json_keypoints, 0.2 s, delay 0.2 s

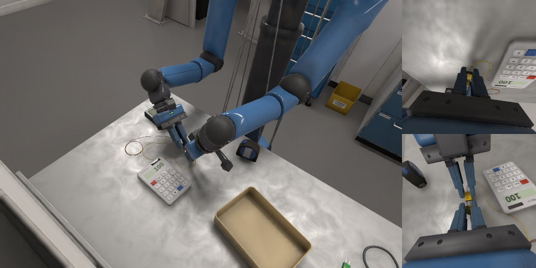R 486 -197 39, 38 63 -68, 86 -52 1, 15. L 513 -154 35, -22 -37 -90, 85 -53 1, 15. Base. Camera 977 -9 688, -64 -17 -75, -33 94 7
{"right": {"points": [440.0, -271.9, 120.1, 471.0, -187.7, 38.5, 500.8, -205.7, 38.7]}, "left": {"points": [539.6, -109.7, 143.0, 527.6, -163.4, 34.8, 497.7, -144.7, 34.7]}, "base": [0.0, 0.0, 0.000]}

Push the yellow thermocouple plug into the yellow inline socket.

{"right": {"points": [442.7, -268.4, 120.2, 480.0, -188.1, 38.7, 497.2, -198.5, 38.8]}, "left": {"points": [539.9, -110.0, 142.8, 521.6, -159.7, 34.6, 504.3, -148.9, 34.5]}, "base": [0.1, -0.1, 0.000]}
